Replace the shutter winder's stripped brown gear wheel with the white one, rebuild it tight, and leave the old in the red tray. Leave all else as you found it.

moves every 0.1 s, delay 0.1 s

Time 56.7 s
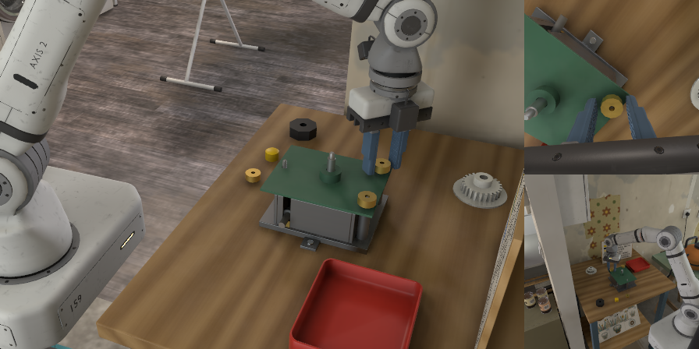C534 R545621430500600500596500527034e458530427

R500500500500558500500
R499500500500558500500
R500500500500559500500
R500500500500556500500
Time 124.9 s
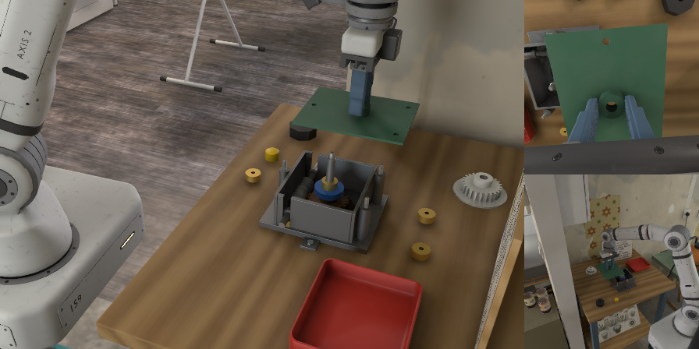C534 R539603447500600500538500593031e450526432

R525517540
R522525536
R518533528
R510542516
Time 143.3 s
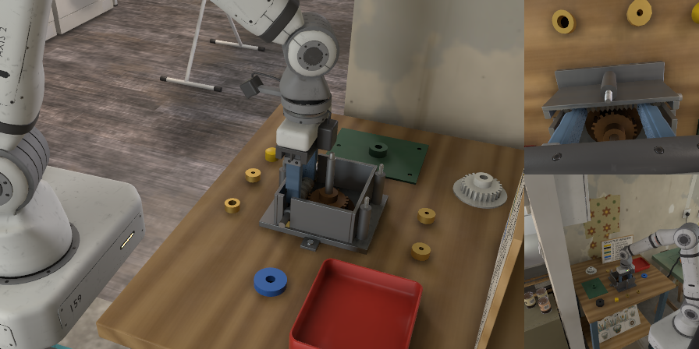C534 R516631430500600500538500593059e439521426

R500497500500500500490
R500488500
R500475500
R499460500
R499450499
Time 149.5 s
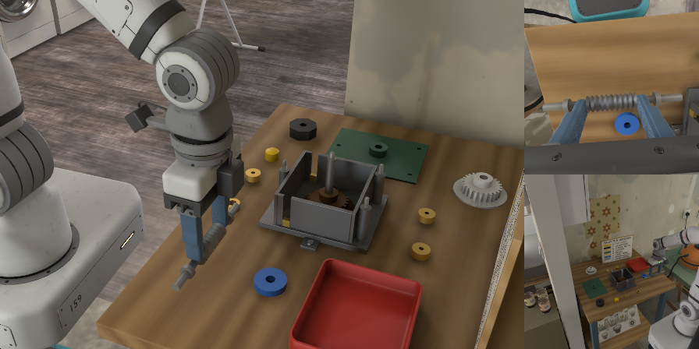C534 R483624390500600501538499593059e412516422

R498522499
R499510500
hold
hold
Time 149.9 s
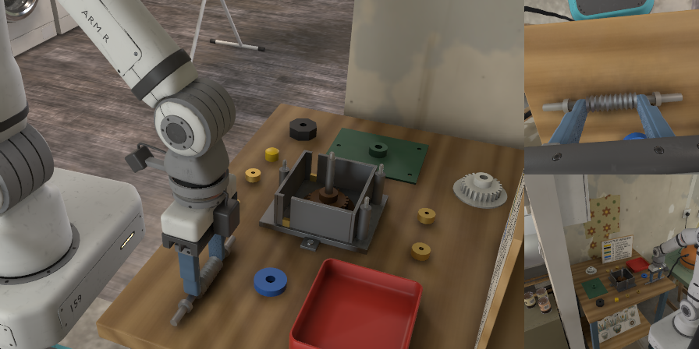C534 R482635389500600500537500593059e419516419

R500500500500500500513
hold
hold
hold
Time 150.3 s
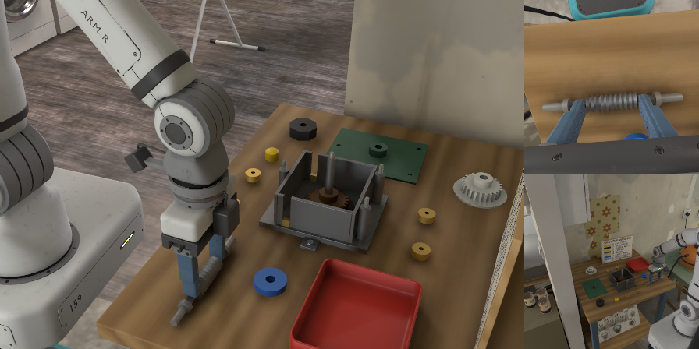C534 R482635389500600500537500593072e418516419

R500499500
R500494500
R502485501
R509472507
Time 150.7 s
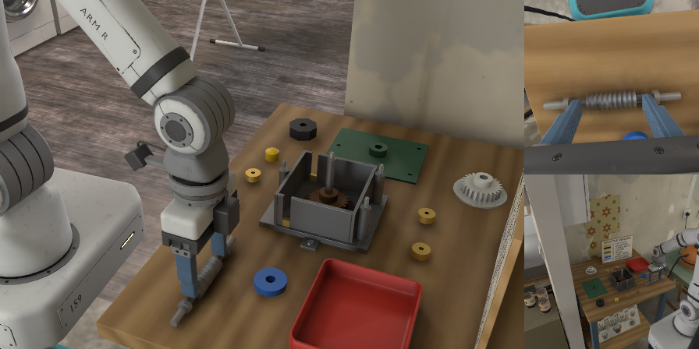C534 R482634389500600500537500593072e418516419

R517461514
R525460521
R531465526
R536471530
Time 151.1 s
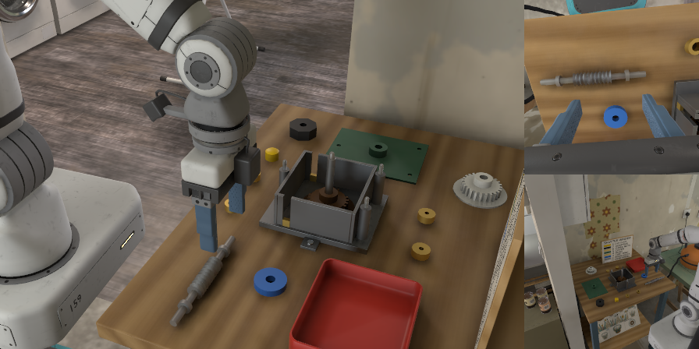C534 R490618395500600500537500593072e413516422

R538474532
R538479533
R540483534
R541489535
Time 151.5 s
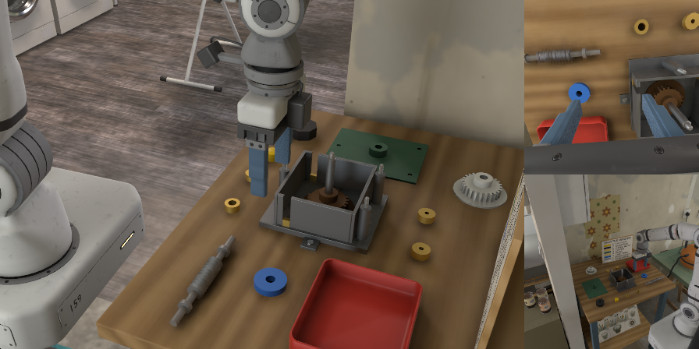C534 R508607411500600500538500593072e422517422

R541496535
R539507533
R534518529
R521530518
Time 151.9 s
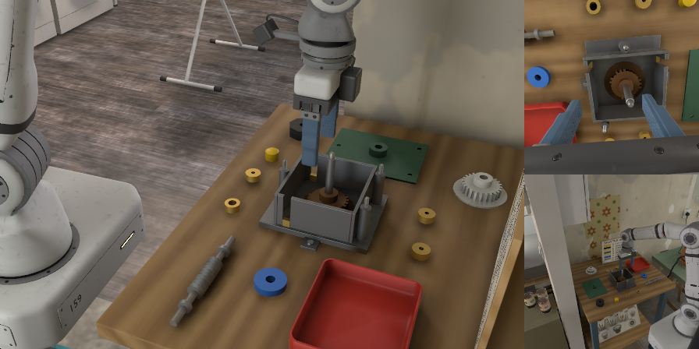C534 R522608423499600500538500593072e433519424

R507538506
R499540500
R499537499
R500529500
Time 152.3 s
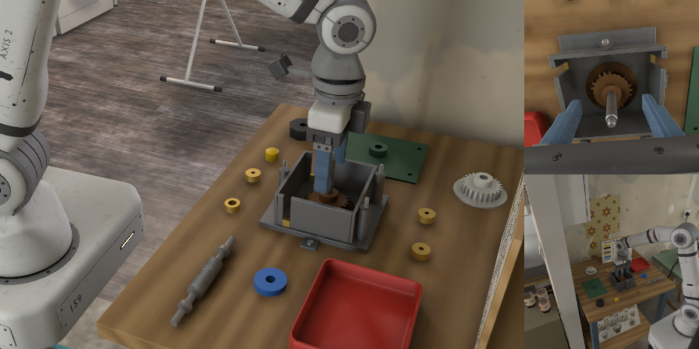C534 R526623426500600500537500593072e443522425

R500519500
R499509500
R499503500
hold
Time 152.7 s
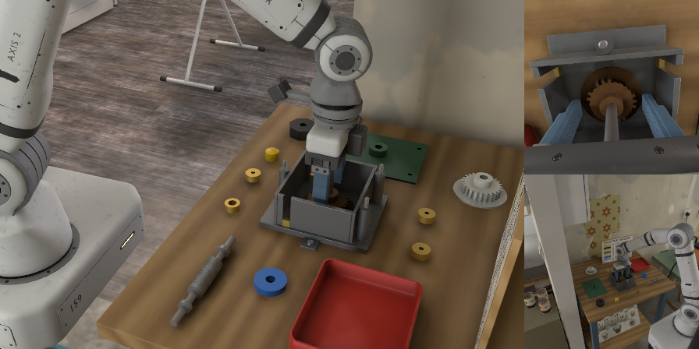C534 R526631426500600500537500593072e447524425

hold
R500499500500500499460
R500499500500500499460
R500500500500500500460
R500500500500500501460
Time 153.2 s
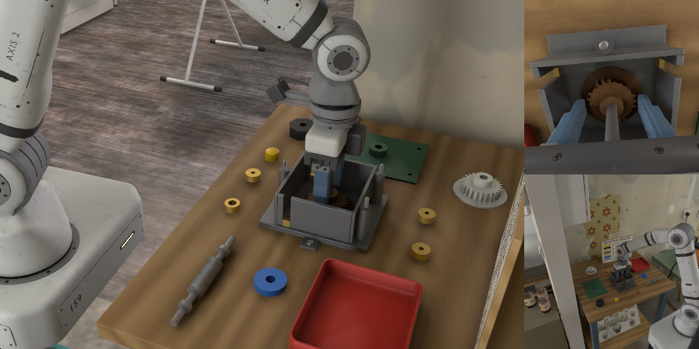C534 R525630426501600500537499593057e446524425

R500500500500500500460
R500500500500500500460
R500500500500500500465
hold
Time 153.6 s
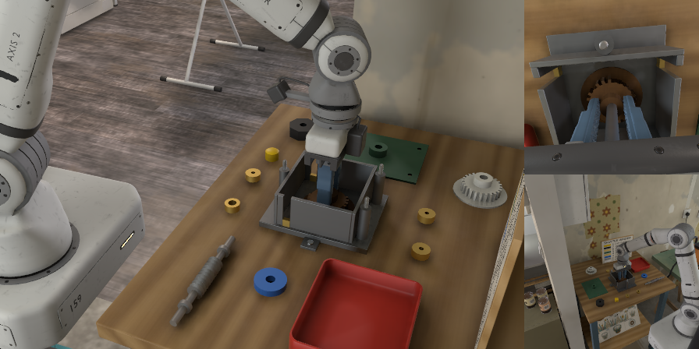C534 R526631426500600500537500593027e447524425

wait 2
R500493500
R500481500
R500466500
R500454500
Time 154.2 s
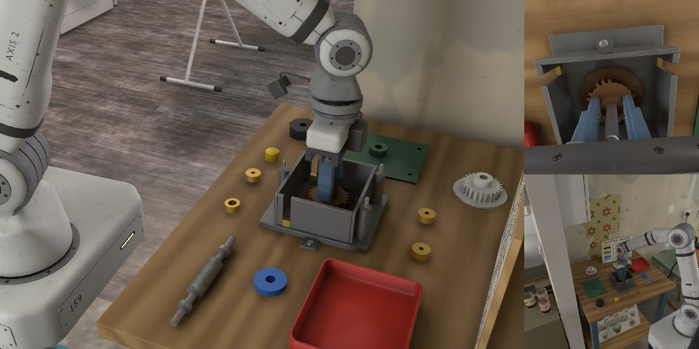C534 R526627426500600500537500593027e445523425

R500448500
R500446500
R501455490
R503470472
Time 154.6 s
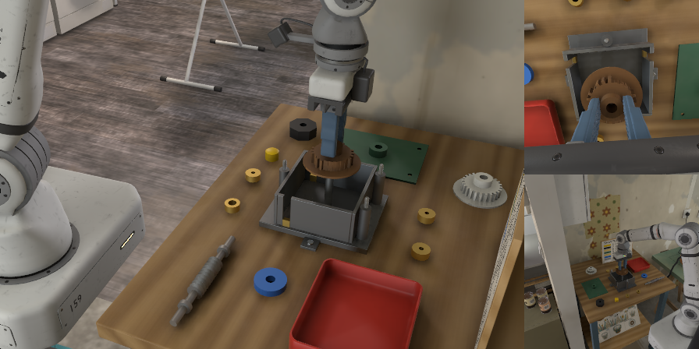C534 R525607426500600500537500593027e437520425

R504489456
R505504449
R504513448
R504517448
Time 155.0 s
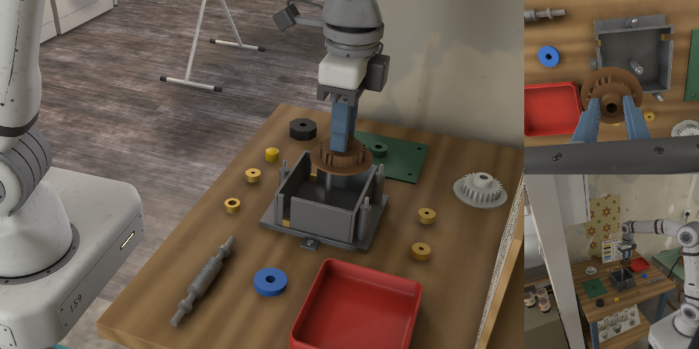C534 R527600411500600501537499593027e438521421

R504519448
R504521449
R503524450
R503525452
